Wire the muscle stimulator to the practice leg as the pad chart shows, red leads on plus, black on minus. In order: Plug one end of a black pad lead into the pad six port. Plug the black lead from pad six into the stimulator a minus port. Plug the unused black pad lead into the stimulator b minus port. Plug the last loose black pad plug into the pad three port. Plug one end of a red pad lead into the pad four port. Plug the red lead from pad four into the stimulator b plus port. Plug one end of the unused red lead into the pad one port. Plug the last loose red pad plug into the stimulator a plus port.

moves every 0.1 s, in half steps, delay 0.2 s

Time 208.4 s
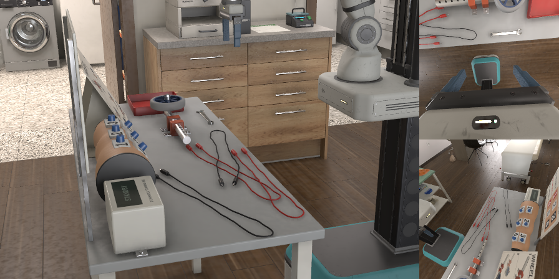C519 R517587738500600500473500596110e598483743

hold
B501500503
B504500509
B508500520
B512500534
R499500498 B516501548
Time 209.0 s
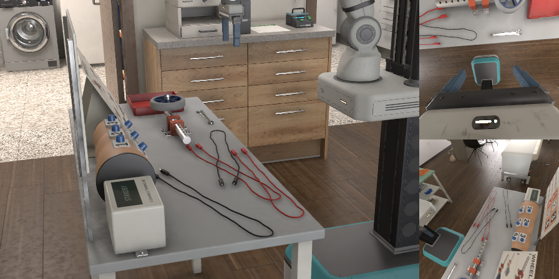C519 R515587736500600500473500596110e597483742

B520501560
R499500496 B524502572
B527503583
B530504593
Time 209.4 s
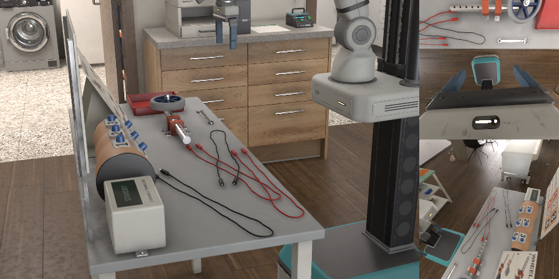C519 R511587724500600500464500593110e593483738

R501502498 B532505601
R502500499 B535507607
B538510608
B538509605
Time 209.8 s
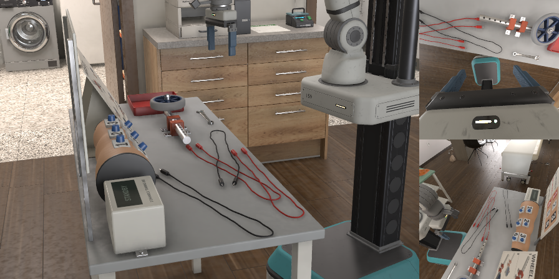C519 R508587695500600500446500584110e585483726

B535507605
B536513596
B536516587
B532514587
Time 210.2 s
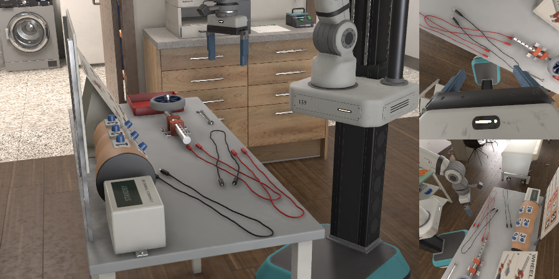C519 R512586657500600500425500567110e578483707

B533517582
B535522566
B531519563
R497498509 B528519561
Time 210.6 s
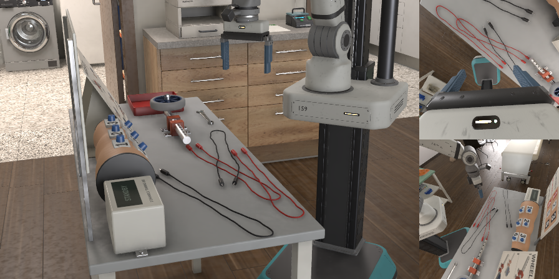C519 R524586624500600500412500547110e576483689

B526523548
B520523541
R500500500 B513522534
B511525517
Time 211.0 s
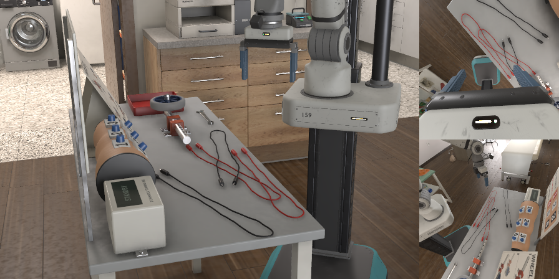C519 R537587601500600501405500531110e576483675

B506526506
R501502498
hold
hold
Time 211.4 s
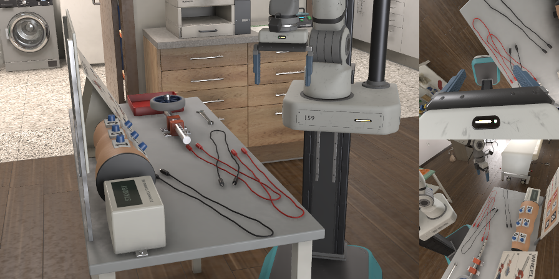C519 R542587595500600501403500525110e577483668

hold
hold
hold
hold
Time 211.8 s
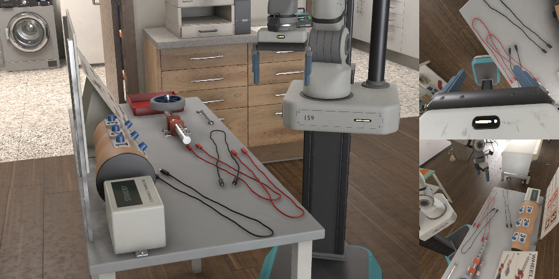C519 R541587595500600501403500525110e577483668

hold
hold
R500502500 B500500500
R500510500e500510500
R499526498e500526500
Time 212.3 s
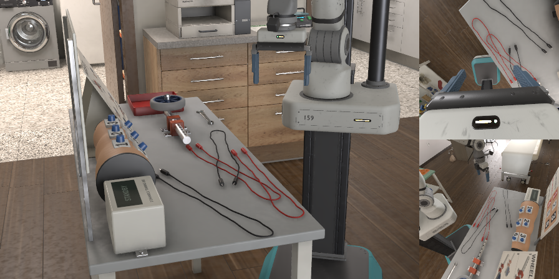C519 R541587595500600500403500525110e577483668

R501542502e500540500
R502552501e499546496
R502554499e499546496
R500548500e499544498
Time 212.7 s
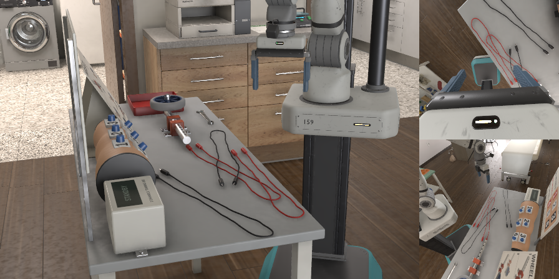C519 R541593595500600500403500525110e576490668

R501540502e501542502
R500540500e500542500
R499542498e500544500
R499544498e500544500
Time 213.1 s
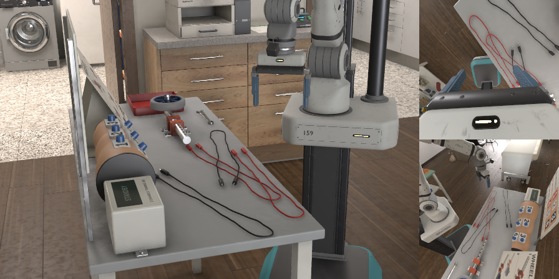C519 R541602595500600500403500525110e576497668

R501540502e501544502
R501528502e504540507
hold
R500500500
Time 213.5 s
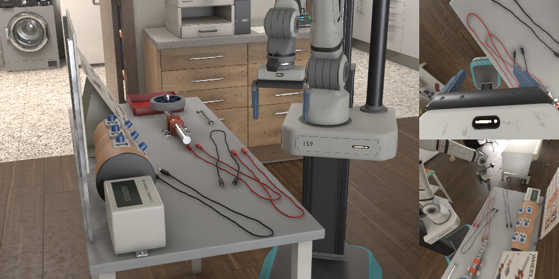C519 R541610595500600500403500525110e576505668

hold
hold
hold
R473508502490498503460
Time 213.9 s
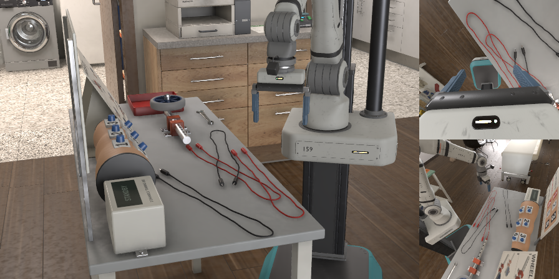C519 R541611595500600500403500525110e577508668

R444518502478498505460
R414526505468498506460
R399532506461496508460
R391536506457496509460
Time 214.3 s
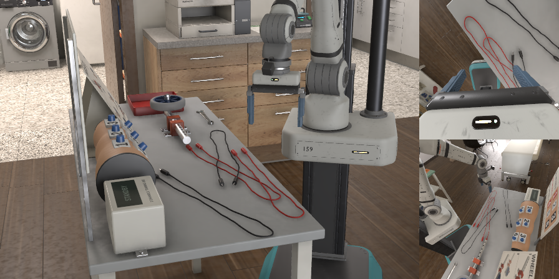C519 R536613595499600494403500524106e576508670

R392540510457496511460
R416546513461496510460
R445554517467498510460
R477562522475498508465
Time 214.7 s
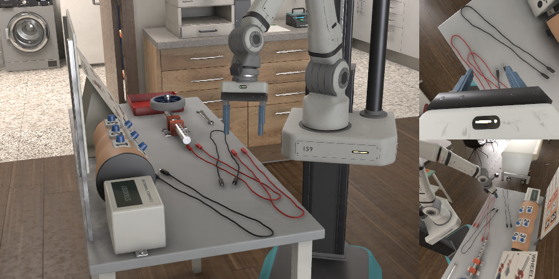C519 R516620596494594466402502521070e569509671

R501568525481498506500
R518568526487498504500
R526564523489500504500
R525554520492500502500
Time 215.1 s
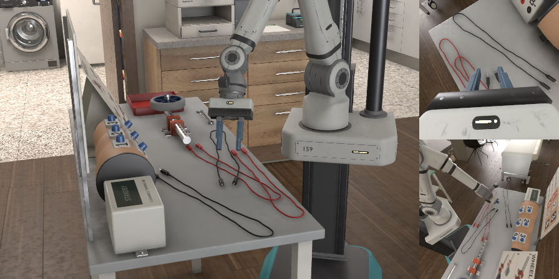C519 R510632601491586450402501519034e561511670

R514532510
R503510503499500502500
hold
hold
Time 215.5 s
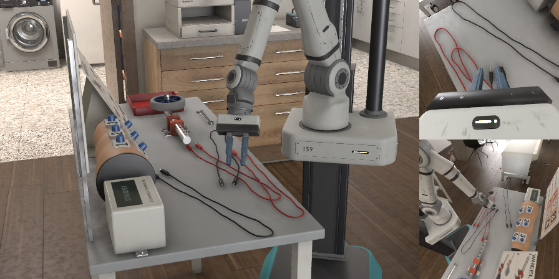C519 R514643605490583445402500519026e556514666

R501508502
R499520504
R498538507
R496548507499502498500
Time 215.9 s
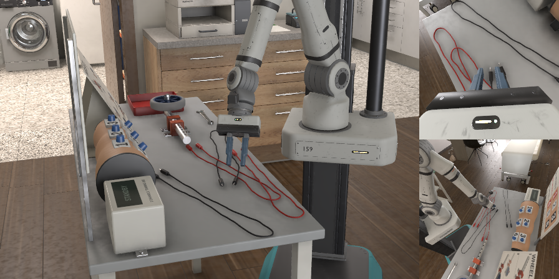C519 R514643605489583445402500519026e556514666

R498550507
R499540504
R501526502
R501514502
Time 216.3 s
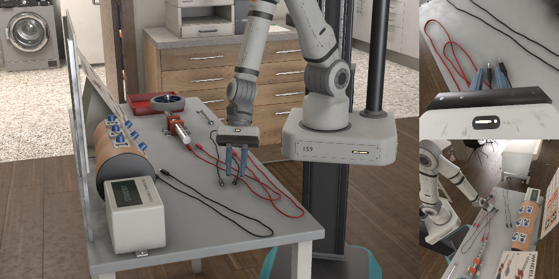C519 R514652606489583445402501520026e550518662

hold
hold
hold
R500504500500500500474
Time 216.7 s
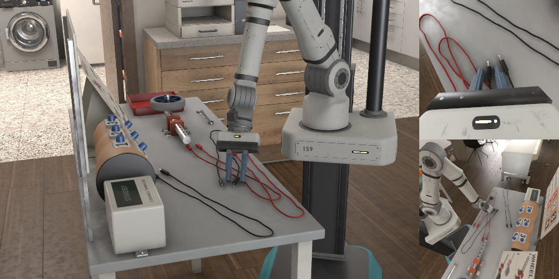C519 R514655607489583445402500520026e547520660

hold
hold
hold
hold
hold
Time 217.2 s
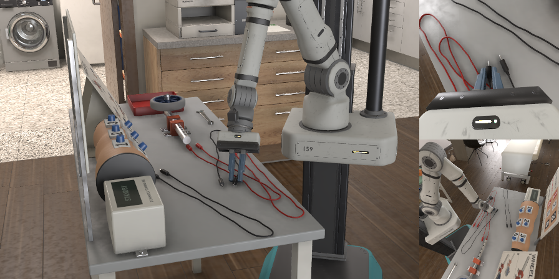C519 R514655607489583445402500520012e547520660

hold
hold
R494484502
R487464506502502499500
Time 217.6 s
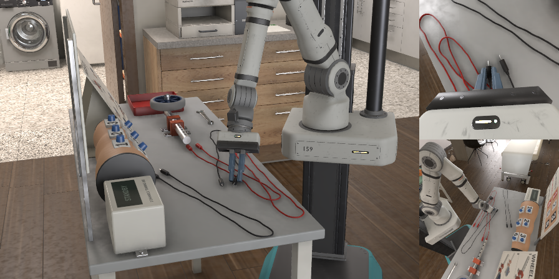C519 R514655607489583445402500520011e547520660

R474440516503504497500
R458428527505508496500
R437424540506514494500
R423426551510518491500
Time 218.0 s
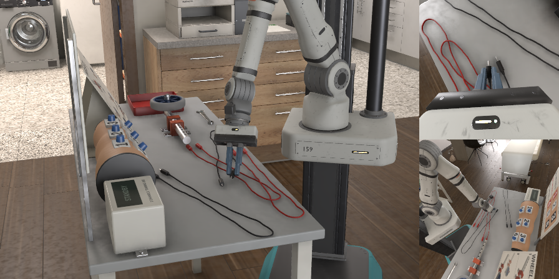C519 R511649608489583446402501521011e551516664

R417434557515526487500
R416444559518534484500
R412452562523542480500
R407456566527548477500
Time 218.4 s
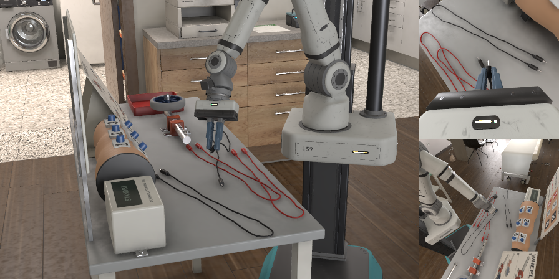C519 R497634618488587452406505533011e556512675

R404458569528552475500
R404458569530556474500
R407458570530556474500
R408458570530556474500
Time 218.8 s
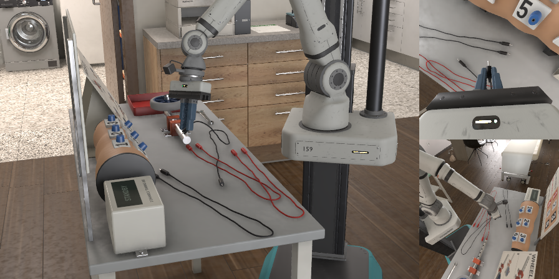C519 R479625630489595470422511562011e553512677

R413464564528552475500
R418470559526548475500
R434488545521540481500
R451504532515530487500
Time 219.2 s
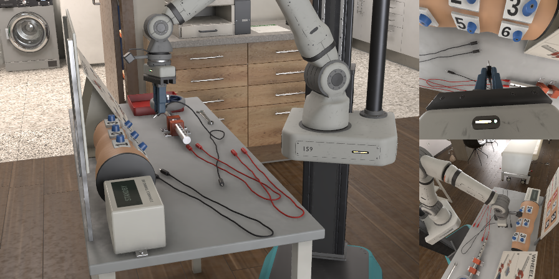C519 R461616645500600492453507588011e541518676

R471520515508516491500
R485528505
R494526500502502499500
hold
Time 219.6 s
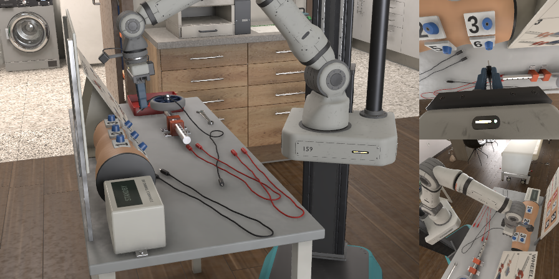C519 R450616652510599502473501596011e529526675

hold
hold
hold
R491508497498500501500
R482514495497500503500
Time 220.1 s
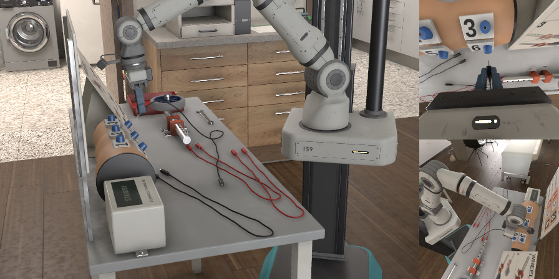C519 R449619652510599503474500597011e527528675

R480516496
R482512497
R482514495
R479518494
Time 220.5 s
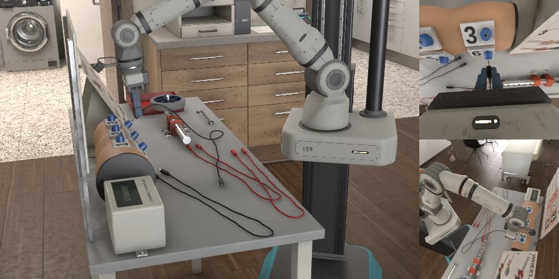C519 R446622651509600502474501597011e525530674

R479520492
R477520492
R479520494
hold
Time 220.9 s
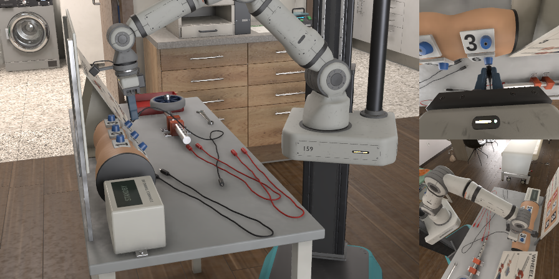C519 R443624650510600502474501597011e522533673

hold
R495506497
R502500499
R502498499
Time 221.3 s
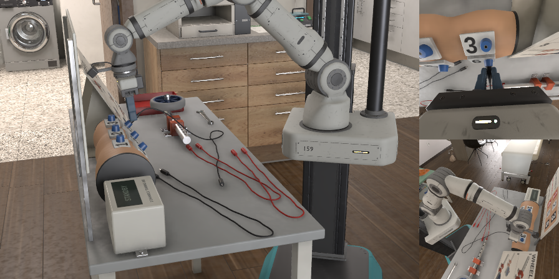C519 R443624650510599502474501597011e520534673

hold
R502498499
hold
hold
R502498499500500500513
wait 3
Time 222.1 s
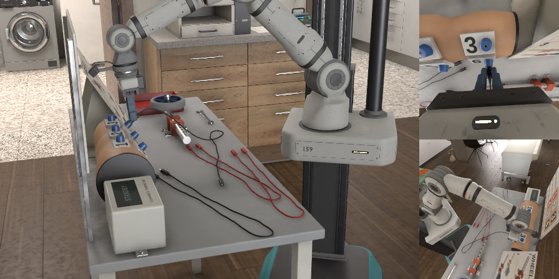C519 R443624650508600502474500597011e522533673

hold
hold
R500490500
R501472498498496501500
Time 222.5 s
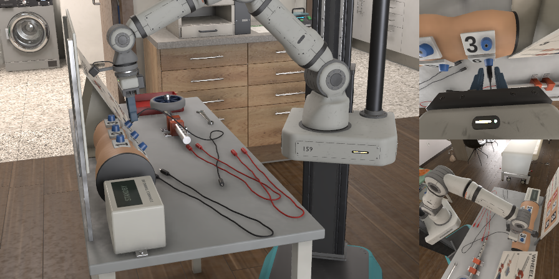C519 R443624650509600502474501597024e522533673

R505452494495490504500
R513438488492480507503
R527440477486468510500
R544456466481456512500
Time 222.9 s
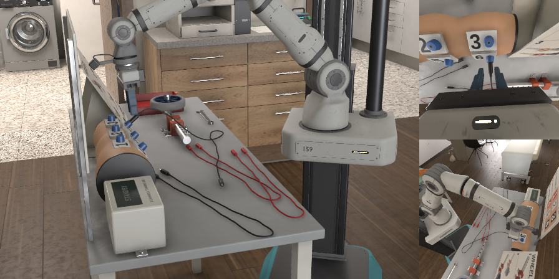C519 R443618649507600500470502595024e524531674

R559484455477450515500
R575514444476446516500
R587542436476444516500
R592558432476444516500
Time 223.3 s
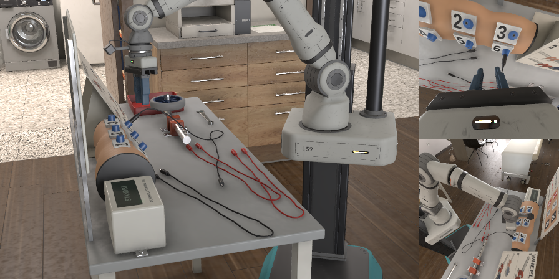C519 R453611642499599488442510581027e535522676

R596566431474446516500
R598568430474446516500
R600568432474446516500
R600566430474444516500
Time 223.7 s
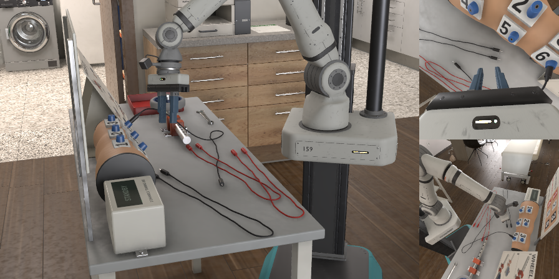C519 R474624626496594467412513547027e547515675

R598566432476446516500
R595564433476448516500
R586558440477452515500
R573548451481460512500
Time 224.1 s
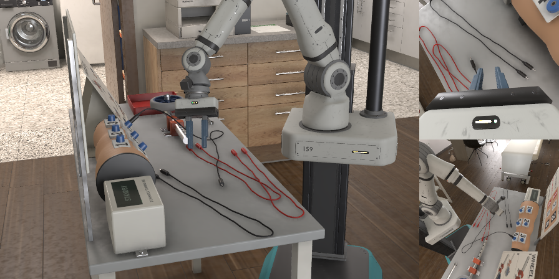C519 R491636614500589453401507514027e548516672

R550532466486472509500
R524516482
hold
hold
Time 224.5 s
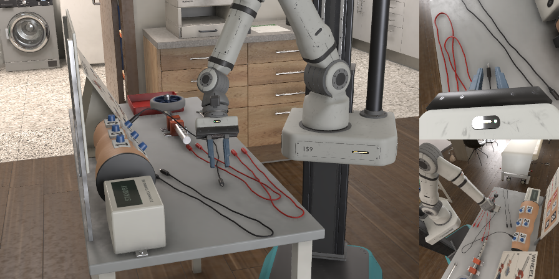C519 R504645606506583445401500489027e545518666

hold
R500514500
R500530500
R500546500
R499548498
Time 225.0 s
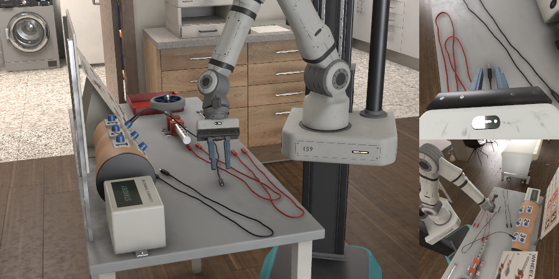C519 R505647605506583444401500489027e545519665

R500538500
R500522500
R500508500
hold
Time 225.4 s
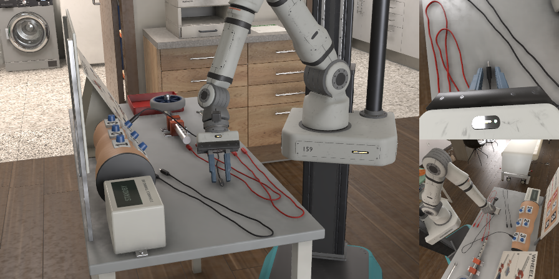C519 R504655605506583444401500489027e539524661

hold
R500502500500500500473
hold
hold
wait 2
